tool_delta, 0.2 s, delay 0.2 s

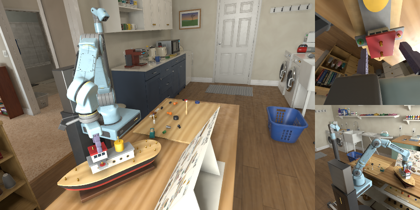R -260 363 561, 1 100 1, 51 0 -86, 63. Base. Camera 1390, -2 39 92, 100 6 0

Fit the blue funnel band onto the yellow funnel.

R556474471500500498500 B500500500
